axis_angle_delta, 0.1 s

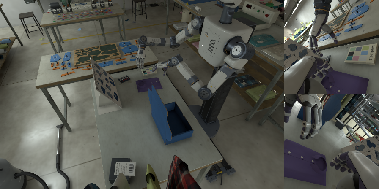R 520 -330 914, 10 19 -98, 41 89 21, 78, tips 15 0 124, 21 93 126, 4 93 125, -13 94 121, -27 95 107. L 412 -185 914, 15 -15 -98, -65 73 -21, 78, tips 15 0 124, 21 -93 125, 4 -93 125, -12 -94 122, -28 -95 107. Base. Camera 879 874 1799, -19 -68 -71, -95 31 -4

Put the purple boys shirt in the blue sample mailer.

right position: 0.0 0.1 0.0; rotation: -0.99 0.01 0.11 0.1; gripper: 7.8; thumb: 0.0 0.0 0.0; index: 0.0 0.0 0.0; middle: 0.0 0.0 0.0; ring: 0.0 0.0 0.0; little: 0.0 -0.1 0.0
left position: 0.0 0.1 0.0; rotation: -0.94 -0.15 -0.31 0.2; thumb: 0.0 0.0 0.0; index: 0.0 0.0 0.0; middle: 0.0 0.0 0.0; ring: 0.0 0.0 0.0; little: 0.0 0.0 0.1
base: 0.0 -3.6 0.0
